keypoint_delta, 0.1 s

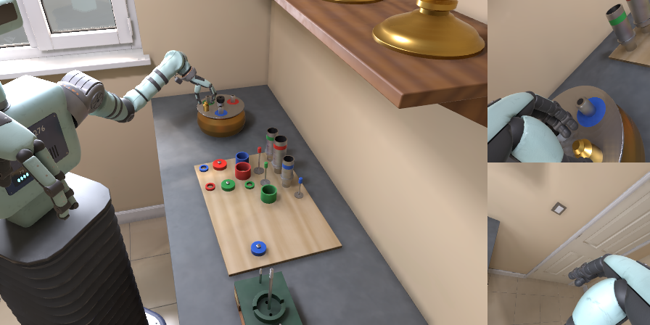R -237 288 312, 0 100 0, 91 0 -42, 81, tips 13 -10 103, 18 89 104, 3 90 105. L -158 762 1381, 5 100 -8, -99 3 -16, 34, tips 13 -16 105, 20 -62 106, 6 -63 106. Base. Camera 920, 0 62 79, 100 0 0

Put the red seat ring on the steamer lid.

R500500500500499500500499500 L503489474493500503503500496t500500500i500500500m500500500 B500500500
